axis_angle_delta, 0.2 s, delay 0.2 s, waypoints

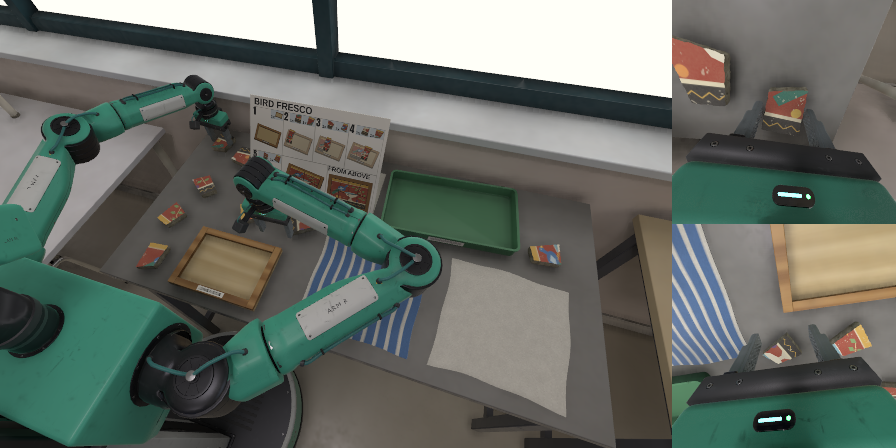R 455 -174 112, 0 -1 -100, -2 100 -1, 69. L 801 213 33, 1 0 -100, 10 100 0, 60. Base. Camera 73 -499 838, 51 20 -84, 30 -95 -4

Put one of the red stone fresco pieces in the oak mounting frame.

right position: 0.0 0.0 0.0
left position: 0.1 -0.1 -0.5; rotation: 0.76 0.39 0.52 0.1; gripper: 5.2
base: 0.0 0.0 0.0
